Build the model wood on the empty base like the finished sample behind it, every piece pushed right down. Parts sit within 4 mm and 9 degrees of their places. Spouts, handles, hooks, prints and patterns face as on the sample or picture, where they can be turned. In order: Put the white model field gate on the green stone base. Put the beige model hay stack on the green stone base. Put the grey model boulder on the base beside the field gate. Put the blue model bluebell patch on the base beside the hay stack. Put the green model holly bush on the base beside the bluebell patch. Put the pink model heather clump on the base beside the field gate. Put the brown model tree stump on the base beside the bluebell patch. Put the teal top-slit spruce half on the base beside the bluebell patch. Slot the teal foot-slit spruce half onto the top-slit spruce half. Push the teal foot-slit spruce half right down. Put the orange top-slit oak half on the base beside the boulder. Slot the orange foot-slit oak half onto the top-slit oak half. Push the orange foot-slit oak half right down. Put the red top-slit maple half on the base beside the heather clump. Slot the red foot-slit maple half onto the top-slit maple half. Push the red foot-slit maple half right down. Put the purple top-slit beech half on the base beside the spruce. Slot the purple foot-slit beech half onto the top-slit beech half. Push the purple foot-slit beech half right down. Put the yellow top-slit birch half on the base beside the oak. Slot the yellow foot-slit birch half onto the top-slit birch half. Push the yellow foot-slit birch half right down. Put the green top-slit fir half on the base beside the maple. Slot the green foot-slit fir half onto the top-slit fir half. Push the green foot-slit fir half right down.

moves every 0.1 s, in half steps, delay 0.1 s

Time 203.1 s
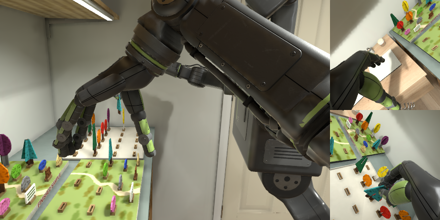C514 R448550516489599491424486436000t515540623i523553625m506551625r491541558l479541552e540527533 L481532329499600500599501488096t515512623i521394624m504394625r487393622l472396602e550523276

R507488417498464499500
R507494417500462500500
R507496417500462500500t504537478r500501499l500500499e465496480
R506498415500464500500e464496477
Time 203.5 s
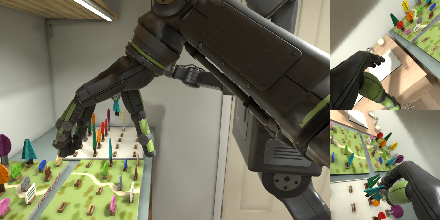C514 R449548497492599489445486418000t515540623i523553625m506551625r490541557l478542551e533527529 L481532329499600500599501488096t515512623i521394624m504394625r487393622l472396602e550523276

R506496415500464500500e461498471
R507498413500462500500e456502467
R507498413498462499500e455500464
R507498408498462499500e454500457
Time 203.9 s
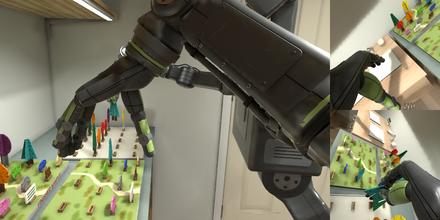C514 R450548479496599487470487406000t515540623i523553625m506551625r490542556l478542551e525527522 L481533329499600500599501488096t515512623i521394624m504394625r487393622l472396602e550523276

R507498404500464500500e453500454
R508502402500466500500e451500449
R509508409500468500500e457502449
R506516434500476500500
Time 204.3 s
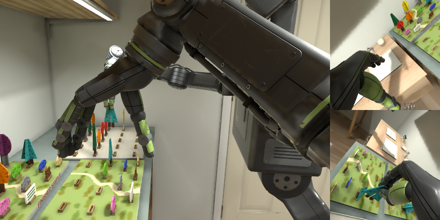C514 R451549458500599487495487401000t515540623i523553625m506551625r490542556l478542551e515527511 L481532329499600500599501488096t515512623i521394624m504394625r487393622l472396602e550523276

R503524464500484500500
R503518488
hold
hold
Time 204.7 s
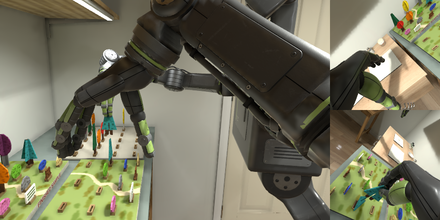C514 R451553453501599487502487401000t515540623i523553625m506551625r490542556l478542551e513529508 L481532329499600500599501488096t515512623i521394624m504394625r487393622l472396602e550523276

Rt503537479i496480490r500501500
hold
hold
hold
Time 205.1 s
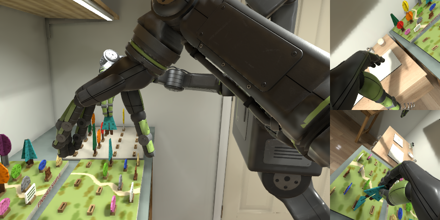C514 R451553453501599487502487401000t515540623i523553625m506551625r490543556l478542551e513529508 L481532329499600500599501488096t515512623i521394624m504394625r487393622l472396602e550523276

R503498503
hold
R503498503
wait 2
R505504503497500501500
